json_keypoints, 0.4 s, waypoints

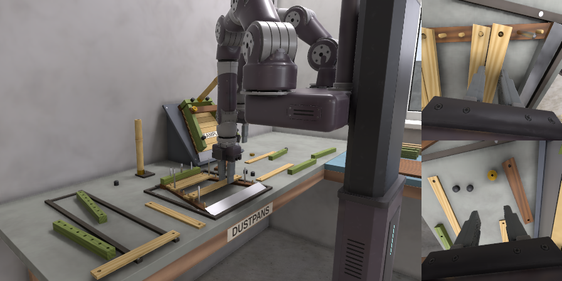R 423 -205 135, 0 0 -100, 100 1 0, 44. L 313 24 41, 0 0 -100, -100 -1 0, 26. Base. Camera -307 820 388, 64 -74 -20, -75 -66 0
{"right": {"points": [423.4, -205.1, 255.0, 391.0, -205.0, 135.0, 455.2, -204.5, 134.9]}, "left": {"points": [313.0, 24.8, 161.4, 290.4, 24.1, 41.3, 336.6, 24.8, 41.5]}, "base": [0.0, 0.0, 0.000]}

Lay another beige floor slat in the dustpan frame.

{"right": {"points": [423.5, -205.0, 254.9, 391.1, -205.0, 135.0, 455.3, -204.5, 134.8]}, "left": {"points": [313.0, 24.4, 150.2, 303.7, 23.9, 30.2, 323.6, 24.2, 30.3]}}
